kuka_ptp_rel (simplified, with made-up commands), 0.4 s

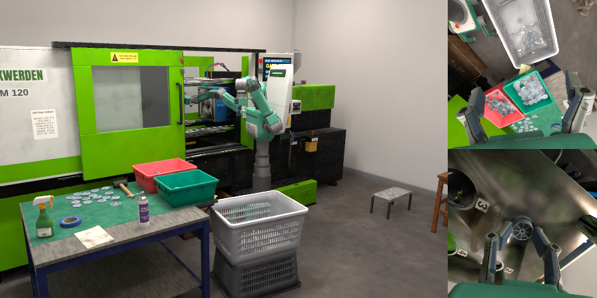R joints 133 30 -49 58 -67 79 142, 644 -695 1226, 94 33 0, -11 32 94, 34. L joints 153 -10 -64 89 28 -88 -62, 371 539 1225, 0 0 -100, 0 100 0, 116. Torso joints 257. Base. Camera 1053 2690 1548, -25 -94 -23, -97 25 0

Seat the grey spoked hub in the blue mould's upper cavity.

R: PTP_REL {A1 -0.21, A2 -0.02, A3 0.15, A4 -0.21, A5 0.09, A6 -0.15, A7 0.05}
R: GRIP(25.1)
